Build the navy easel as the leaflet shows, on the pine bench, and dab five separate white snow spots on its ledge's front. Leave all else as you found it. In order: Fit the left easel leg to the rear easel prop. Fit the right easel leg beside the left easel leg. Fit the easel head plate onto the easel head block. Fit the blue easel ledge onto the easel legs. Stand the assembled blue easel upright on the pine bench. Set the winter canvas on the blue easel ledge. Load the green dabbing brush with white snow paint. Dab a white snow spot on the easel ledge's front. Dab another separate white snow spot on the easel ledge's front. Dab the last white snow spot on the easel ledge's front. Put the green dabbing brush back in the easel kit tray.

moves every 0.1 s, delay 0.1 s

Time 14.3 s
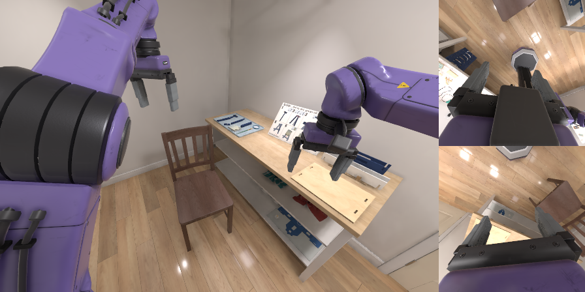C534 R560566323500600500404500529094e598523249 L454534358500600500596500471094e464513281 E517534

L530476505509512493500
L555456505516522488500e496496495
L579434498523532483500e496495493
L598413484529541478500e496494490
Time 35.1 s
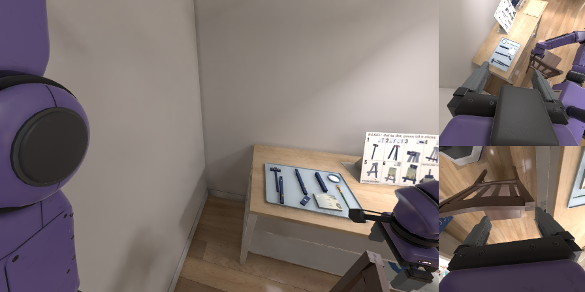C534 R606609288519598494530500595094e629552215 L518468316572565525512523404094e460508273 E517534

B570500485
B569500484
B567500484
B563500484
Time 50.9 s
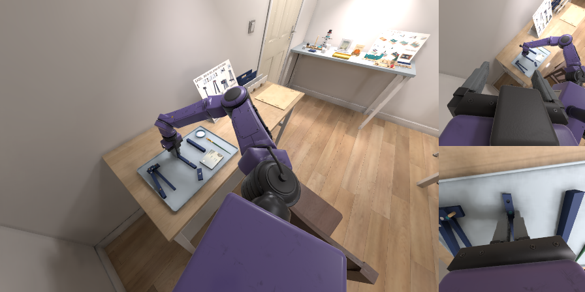C548 R440655377500600500559500581014e514564360 L419464269492565575597523490094e449503203 E440548

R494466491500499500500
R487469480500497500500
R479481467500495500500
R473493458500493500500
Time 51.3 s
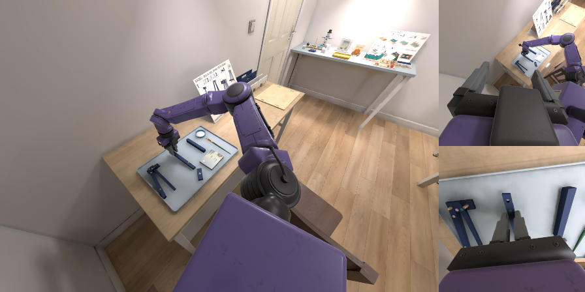C548 R437645372500600500557500582007e514560359 L419463269492565575597523490094e449503203 E440548

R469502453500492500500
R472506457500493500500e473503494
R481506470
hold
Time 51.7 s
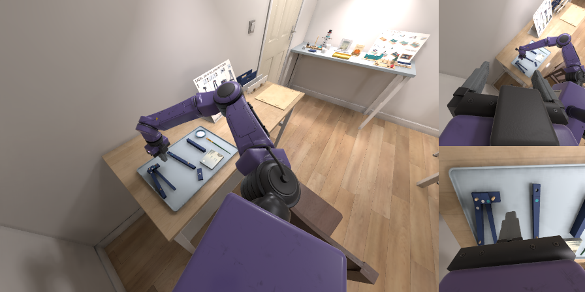C548 R429646359500600500550499586000e507560358 L419464269492565575597523490094e449503203 E440548

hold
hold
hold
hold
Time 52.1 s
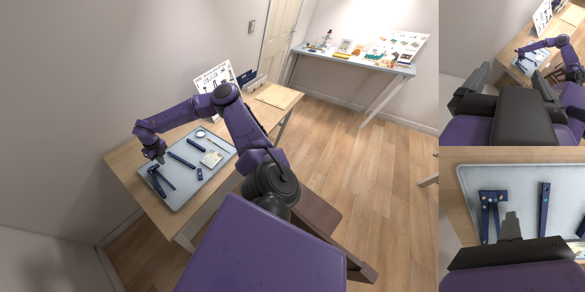C548 R428647357500600500550500587000e505560357 L419463269492565575597523490094e448503203 E440548

R508495513500501500535
R517491528500502500500
R526492544500503500500
R530496551
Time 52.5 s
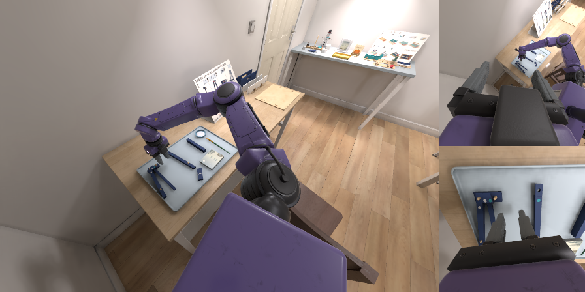C548 R432645364500600500551500586035e510560359 L419463269492565575597523490094e449504203 E440548

R524500540500502500500
hold
R506501509
hold
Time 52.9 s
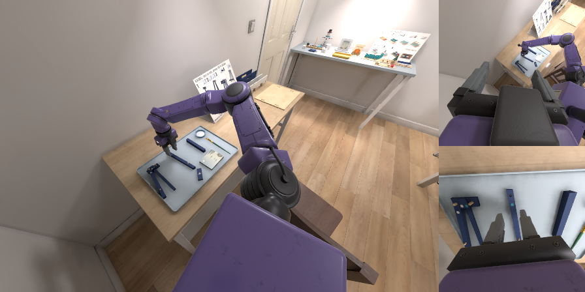C549 R437645374500600500553500585035e515561359 L419463269492565575597523490094e448503203 E440548

hold
hold
R500511500
R500522500
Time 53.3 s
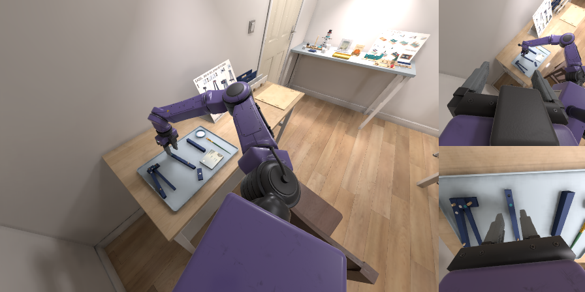C548 R437645374500600500553500585035e515561360 L419463269492565575597523490094e448504203 E440548

R500528499
R499526500
R500518499
R500511500
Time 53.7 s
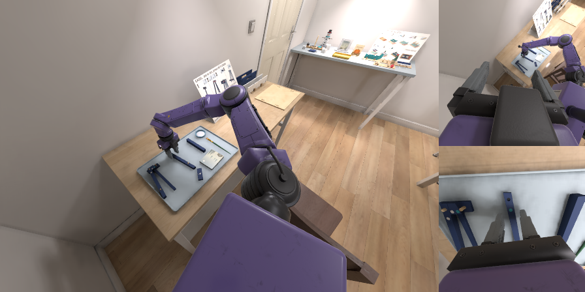C548 R437653374500600500553500585035e513564360 L419463269492565575597523490094e449503203 E440548

hold
hold
hold
R500501500500500500465
hold
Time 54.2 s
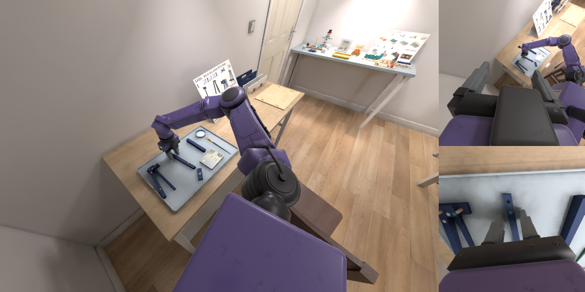C548 R437655374500600500553500585035e512565360 L419463269492565575597523490094e449503203 E440548

R500500500
hold
R500497499
R498481496
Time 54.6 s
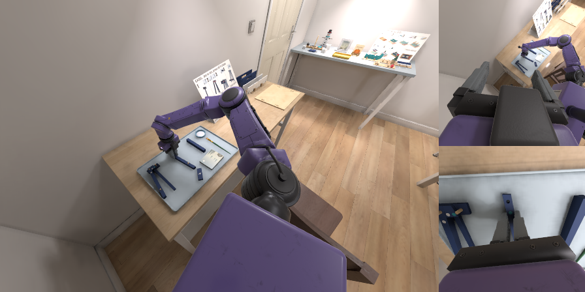C548 R437655374500600500553500585014e512565360 L419463269492565575597523490094e448503203 E440548

R495466491
R486465477500498500500
R477477462500497500500
R469494449500496499500
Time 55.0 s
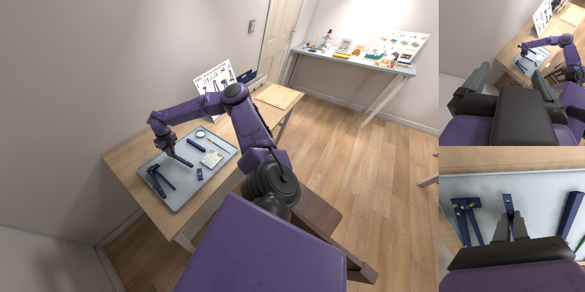C548 R434646368499600500552500586014e512561359 L419463269492565575597523490094e448504203 E440548

R467505446499496500500
R475508458499497500500
R486506476
hold
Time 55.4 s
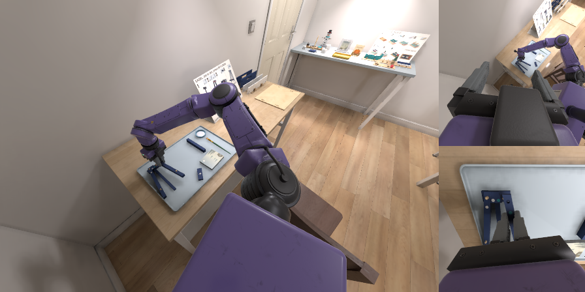C548 R426647355500600500549500587014e504560357 L419464269492565575597523490094e449503203 E440548

hold
hold
hold
R499504500500499500500
